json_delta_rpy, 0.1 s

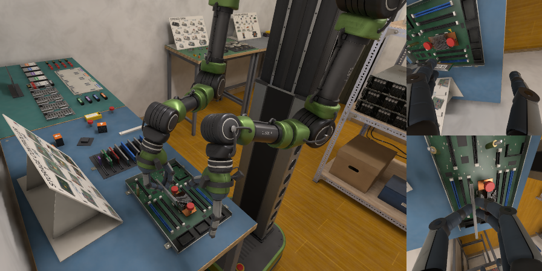R 490 -54 109, -19 16 -97, -97 10 21, 0, tips 0 -10 145, 12 8 147, -12 8 146. L 487 118 157, 12 -23 -96, 37 91 -17, 126, tips 0 76 145, 12 -74 146, -12 -74 146. Base. Camera 829 411 702, -61 -55 -57, -71 71 7

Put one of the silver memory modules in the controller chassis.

{"right": {"position": {"x": -1.6, "y": 2.1, "z": -7.6}, "rotation": {"roll": -0.2, "pitch": -1.0, "yaw": 0.0}}, "left": {"position": {"x": 1.6, "y": 2.5, "z": -1.8}, "rotation": {"roll": -0.8, "pitch": 0.9, "yaw": 2.2}}}
